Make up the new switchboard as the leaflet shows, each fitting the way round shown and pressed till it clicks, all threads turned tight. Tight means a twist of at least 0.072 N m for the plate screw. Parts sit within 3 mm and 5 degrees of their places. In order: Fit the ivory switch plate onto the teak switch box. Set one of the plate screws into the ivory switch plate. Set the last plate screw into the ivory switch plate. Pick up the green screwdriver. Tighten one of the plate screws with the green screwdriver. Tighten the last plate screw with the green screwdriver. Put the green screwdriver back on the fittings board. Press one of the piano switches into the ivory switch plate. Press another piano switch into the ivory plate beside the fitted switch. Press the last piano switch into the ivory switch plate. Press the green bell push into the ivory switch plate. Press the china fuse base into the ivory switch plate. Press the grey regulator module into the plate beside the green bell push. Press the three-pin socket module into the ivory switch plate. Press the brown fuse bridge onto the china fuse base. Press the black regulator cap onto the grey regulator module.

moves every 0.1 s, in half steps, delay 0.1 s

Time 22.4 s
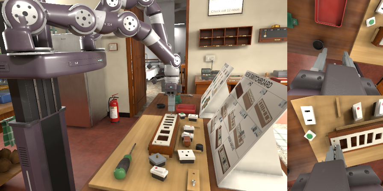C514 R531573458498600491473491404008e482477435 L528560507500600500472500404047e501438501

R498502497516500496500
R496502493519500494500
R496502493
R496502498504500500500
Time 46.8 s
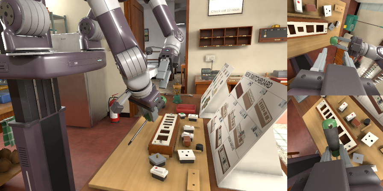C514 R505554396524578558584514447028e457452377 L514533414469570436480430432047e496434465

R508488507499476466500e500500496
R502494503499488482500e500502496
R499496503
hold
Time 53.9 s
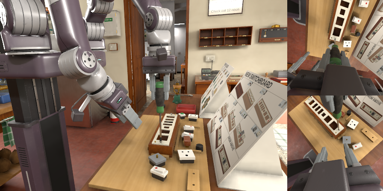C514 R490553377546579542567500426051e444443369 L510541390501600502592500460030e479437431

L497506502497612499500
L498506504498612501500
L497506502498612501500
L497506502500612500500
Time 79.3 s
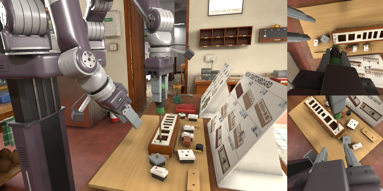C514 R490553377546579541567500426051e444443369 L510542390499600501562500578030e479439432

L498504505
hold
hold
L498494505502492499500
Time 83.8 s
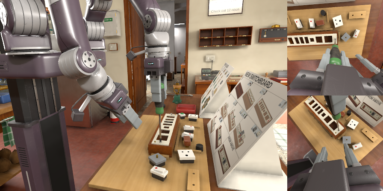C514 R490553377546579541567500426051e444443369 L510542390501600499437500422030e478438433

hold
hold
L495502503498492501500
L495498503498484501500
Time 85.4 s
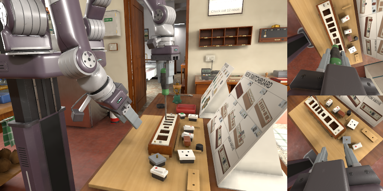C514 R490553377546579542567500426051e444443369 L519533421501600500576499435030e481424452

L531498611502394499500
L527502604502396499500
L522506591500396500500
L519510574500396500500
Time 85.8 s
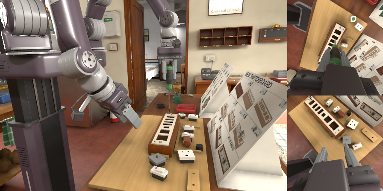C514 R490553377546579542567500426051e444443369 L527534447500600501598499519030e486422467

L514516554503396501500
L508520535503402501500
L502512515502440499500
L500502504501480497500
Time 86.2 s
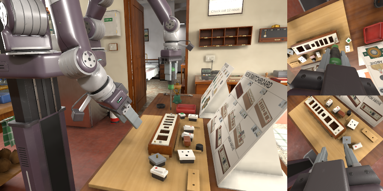C514 R490553377546579541567500426051e444443369 L529537457499600501560500580030e489424470

hold
L498498501500500500500
hold
R502496503500498500500 L500498500500498500500
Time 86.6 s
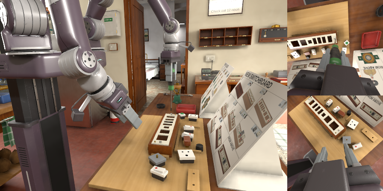C514 R490553377546579541567500426051e444443369 L529537457499600502557499582030e489424470

R513486515502488499500 L499502498498492501500
R527476528502474499497 L501508497497488499500
R542466538503462498500 L501510497497490499500
R548460544507458496500 L500510500
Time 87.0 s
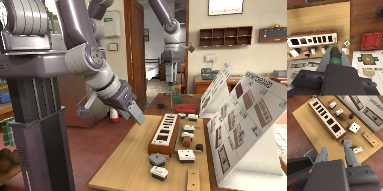C514 R494549381540578548577500436048e449441370 L530539457499600501552500585030e490425470

R541466539509464495500 L498510501500500500500
R528474530506474494500 L497510502500508500500
R514484517504486495500 L497506499499546498500
L498504501499588498500
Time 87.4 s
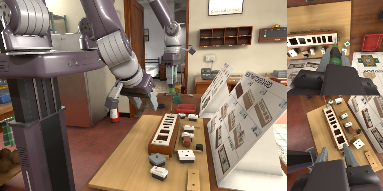C514 R502543388530575559589500455048e454441371 L530541457499600501553500585030e491426470

L498504501499608498500
R500498500500500500500 L500504500500612500500
L500504500500612500500
L498504501497612499500
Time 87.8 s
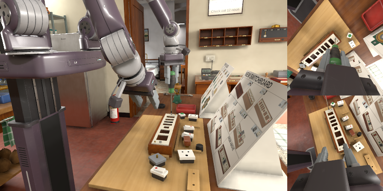C514 R503542389529574560590500457048e455441371 L530541456499600502599500517030e491426469

L497504499497612499500
L497504499499612498500
L499504498500612500500
L499504498498612501500
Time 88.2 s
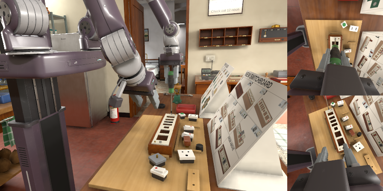C514 R503542389529574560590500457048e454441371 L530541457500600501579500438030e491426469

L497504499497612499500
L496504500497612499500
L497504499498612501500
L497504499498612501500
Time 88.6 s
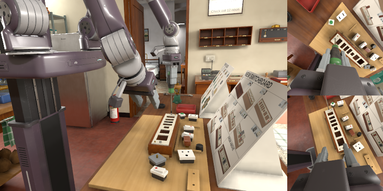C514 R503542389529574560590500457048e454441371 L530541457501600501507501400030e491426470

L497504499498612501500
L496504500498612501500
L496504500497612499500
L496504500498612501500
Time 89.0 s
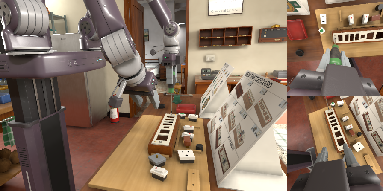C514 R503542389529574560590500456048e454441371 L530541456500600500431500428030e491426470

L496504500498612501500
L496504500498612501500
L496504500498610501500
L497504502500610500500
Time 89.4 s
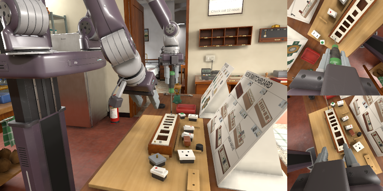C514 R503542389529574560590500456048e454441371 L530541456500600500400500503030e491426470

L497504502500612500500
L497504502500612500500
L498504501500612500500
L498504501500612500500
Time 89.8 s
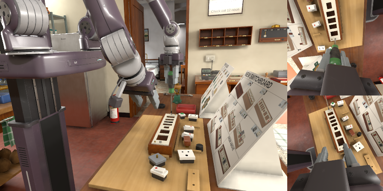C514 R503542389529574560590500456048e454441371 L530541457499600500435500576030e491426470

L498504501500612500500
L498504501500604500500
L498504501500566500500
hold
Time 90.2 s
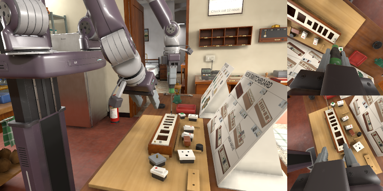C514 R503542389529574560590500456048e454441371 L530541456499600501500499600030e491427470

L497504502497506499500
Le513498499
L498504501
L498504501500500500500
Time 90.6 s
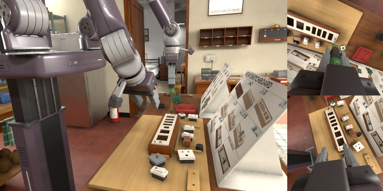C514 R503542389529574560590500457048e454441371 L530541457499600500511500599030e491426470

hold
hold
L498494501500490500500
L498486501500476500500
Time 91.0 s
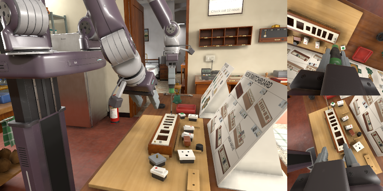C514 R503542389529574560590500456048e454441371 L530541457499600500511500599030e492426470

L498486501500440500500
L497494502500404500500
L495498503500388500500
L496498500500386500500
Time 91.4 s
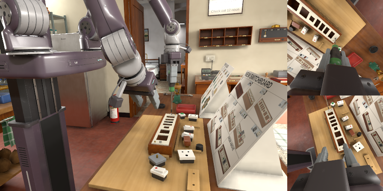C514 R503542389529574560590500456048e454441371 L530539457499600500457500590030e491425470

R498500501 L497498499500386500500
L498498501500386500500
L498498501500384500500
L498498501500384500500
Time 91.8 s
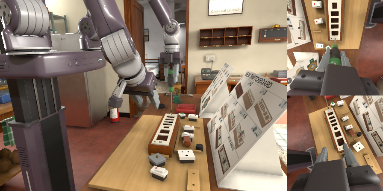C514 R503543389529574560590500456048e454441371 L530539457499600499403499526030e491425470

L497498499500384500500
L497498499500384500500
L498498501500386500500
L500498500500386500500
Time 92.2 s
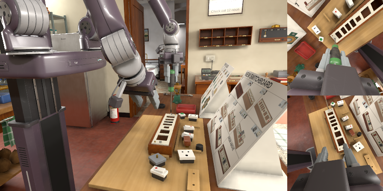C514 R503543389529574560590500456048e454441371 L530539456500600499418499443030e490424470

L500496500500384500500
L498496501500384500500
L498498501500384500500
L498498501500384500500
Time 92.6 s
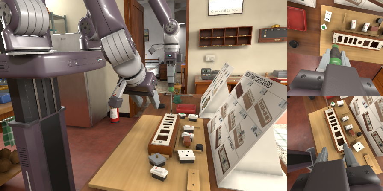C514 R503543389529574560590500456048e454441371 L530539456500600500491500400030e490424470

L498498501499384498500
L498498501499384498500
L498498501500386500500
L498498501500386500500
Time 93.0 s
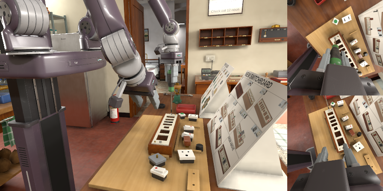C514 R503543389529574560590500456048e454441371 L530539456501600500563500422030e490424470

L498498501500384500500
L498498501500392500500
L499498503500432500500
hold
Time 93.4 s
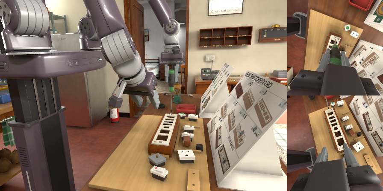C514 R503543389529574560590500456048e454441371 L530539456500600501600500502030e491425470

hold
hold
L497502499500500500500
L497508502
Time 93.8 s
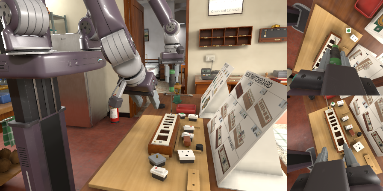C514 R503543389529574560590500456048e454441371 L530539456500600501600500506030e491425470

L497512502
L498510501499508498500
L498504501499548498500
L498502501500592500500
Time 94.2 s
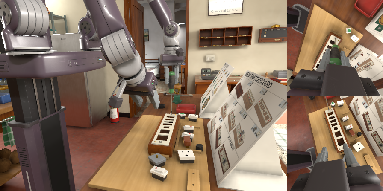C514 R503543389529574560590500456048e454441371 L530541457500600501600500499030e491426469

L500502500500614500500
L497502499500618500500
L497502499500618500500
L498502501498620501500
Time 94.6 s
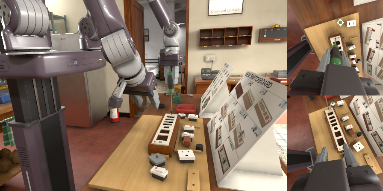C514 R503543389529574560590500457048e455441371 L530541457500600501567501426030e491426469

L498502501498620501500
L496502500497618499500
L496502500499618498500
L497502499500620500500
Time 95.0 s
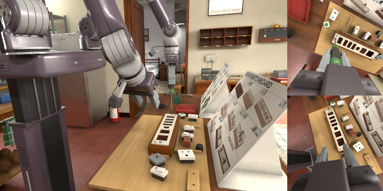C514 R503543389529574560590500457048e455441371 L530541457501600500474500404030e491426470

L497502499500620500500
L498502501498618501500
L497502502498618501500
L496502500500618500500
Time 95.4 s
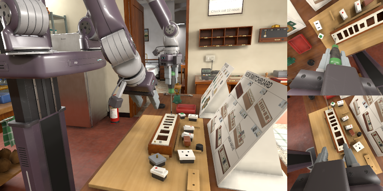C514 R503543389529574560590500456048e455441371 L530541457500600499413500450030e491426470

L496502500500620500500
L497502502500620500500
L497502502500618500500
L497502502500618500500
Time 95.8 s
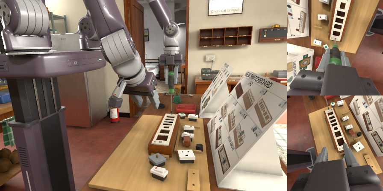C514 R503543389529574560590500456048e454441371 L530541457500600499407500536030e491426470

L497502502500620500500
L497502502500620500500
L498502501500618500500
L498502501500608500500
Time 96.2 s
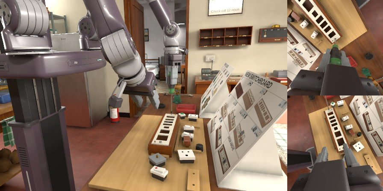C514 R503543389529574560590500456048e454441371 L530541457499600499469500595030e491426470

L497492502500562500500
L497484502500504500500
L498484501500444500500
L498492501500404500500
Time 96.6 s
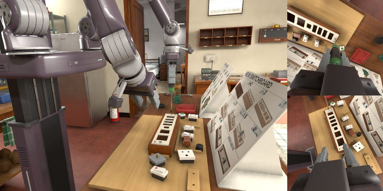C514 R503543389529574560590500457048e454441371 L530539457499600500487500599030e491425470

L497496499500388500500
L497498499500386500500
L498498501501386502500
L497498502501384502500
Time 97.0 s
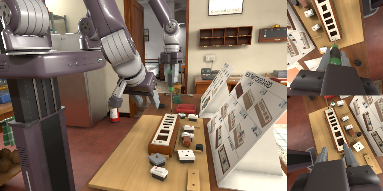C514 R503543389529574560590500456048e454441371 L530539457499600499417500556030e490425470

L498498501500384500500
L497498499500386500500
L497498499500384500500
L498498501500384500500
